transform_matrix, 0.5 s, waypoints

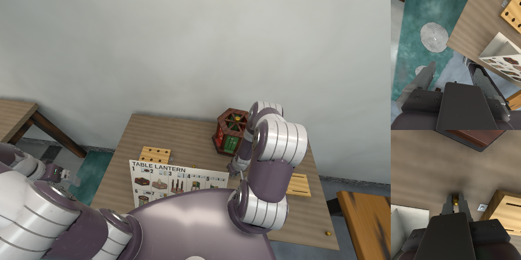R 279 -289 19, 1 0 -100, 6 -100 1, 16. L 280 420 311, -1 -1 -100, 0 -100 1, 94. Base. Camera 12 -14 917, 55 -12 -83, -21 -98 0
right matrix: 0.998 0.062 0.011 0.279 0.062 -0.998 -0.004 -0.289 0.011 0.005 -1.000 0.019; gripper: 0.016
left matrix: 1.000 -0.001 -0.009 0.280 -0.001 -1.000 -0.006 0.420 -0.009 0.006 -1.000 0.311; gripper: 0.094
base: 0.000 0.000 0.000

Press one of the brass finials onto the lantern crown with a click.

right matrix: 0.998 0.061 0.011 0.291 0.062 -0.998 -0.004 -0.331 0.011 0.005 -1.000 0.161; gripper: 0.000
left matrix: 1.000 -0.001 -0.009 0.279 -0.001 -1.000 -0.006 0.420 -0.009 0.006 -1.000 0.311
